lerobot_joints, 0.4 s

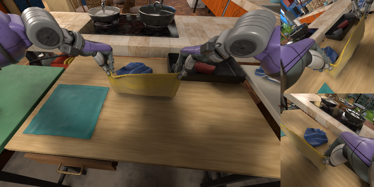R joints 106 60 -76 118 -113 61 -129, 519 -142 1009, -1 21 -98, 97 24 4, 0, tips 15 40 125, 23 52 126, 5 51 126, -13 47 122. L joints 124 55 -99 109 84 -43 22, 539 117 1010, 2 -15 -99, -79 60 -11, 0, tips 15 -41 126, 21 -54 127, 4 -51 127, -13 -47 122. Torso joints 425. Base. Head 0 49. Camera 167 0 1304, 66 0 -75, 0 -100 0
{"right_j1.pos": 105.8, "right_j2.pos": 59.8, "right_j3.pos": -76.1, "right_j4.pos": 118.0, "right_j5.pos": -113.5, "right_j6.pos": 61.3, "right_j7.pos": -128.7, "right_grip.pos": 0, "right_thumb_x.pos": 15.1, "right_thumb_y.pos": 39.9, "right_thumb_z.pos": 125.2, "right_index_x.pos": 22.5, "right_index_y.pos": 52.1, "right_index_z.pos": 126.2, "right_middle_x.pos": 4.6, "right_middle_y.pos": 50.7, "right_middle_z.pos": 125.9, "right_ring_x.pos": -12.8, "right_ring_y.pos": 47.1, "right_ring_z.pos": 121.5, "left_j1.pos": 123.8, "left_j2.pos": 55.4, "left_j3.pos": -98.8, "left_j4.pos": 109.0, "left_j5.pos": 84.1, "left_j6.pos": -43.3, "left_j7.pos": 21.8, "left_grip.pos": 0, "left_thumb_x.pos": 15.2, "left_thumb_y.pos": -40.8, "left_thumb_z.pos": 126.1, "left_index_x.pos": 21.1, "left_index_y.pos": -53.6, "left_index_z.pos": 126.6, "left_middle_x.pos": 4.1, "left_middle_y.pos": -50.8, "left_middle_z.pos": 127.0, "left_ring_x.pos": -12.7, "left_ring_y.pos": -46.6, "left_ring_z.pos": 121.9, "t1.pos": 424.6, "forward.pos": 0.0, "left.pos": 0.0, "turn_left.pos": 0.0, "pan.pos": 0.1, "tilt.pos": 48.7}

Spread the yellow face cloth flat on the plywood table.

{"right_j1.pos": 102.1, "right_j2.pos": 62.6, "right_j3.pos": -77.9, "right_j4.pos": 124.4, "right_j5.pos": -118.0, "right_j6.pos": 59.7, "right_j7.pos": -127.9, "right_grip.pos": 0, "right_thumb_x.pos": 17.8, "right_thumb_y.pos": 65.5, "right_thumb_z.pos": 114.4, "right_index_x.pos": 19.7, "right_index_y.pos": 36.9, "right_index_z.pos": 120.0, "right_middle_x.pos": 5.0, "right_middle_y.pos": 43.2, "right_middle_z.pos": 122.6, "right_ring_x.pos": -12.8, "right_ring_y.pos": 47.0, "right_ring_z.pos": 121.5, "left_j1.pos": 121.1, "left_j2.pos": 59.0, "left_j3.pos": -100.8, "left_j4.pos": 116.1, "left_j5.pos": 77.2, "left_j6.pos": -41.5, "left_j7.pos": 25.1, "left_grip.pos": 0, "left_thumb_x.pos": 18.0, "left_thumb_y.pos": -70.0, "left_thumb_z.pos": 114.6, "left_index_x.pos": 19.6, "left_index_y.pos": -37.6, "left_index_z.pos": 120.3, "left_middle_x.pos": 4.8, "left_middle_y.pos": -40.9, "left_middle_z.pos": 122.0, "left_ring_x.pos": -12.7, "left_ring_y.pos": -46.5, "left_ring_z.pos": 121.9, "t1.pos": 425.9, "forward.pos": 0.1, "left.pos": 0.0, "turn_left.pos": 0.0, "pan.pos": 0.1, "tilt.pos": 48.7}
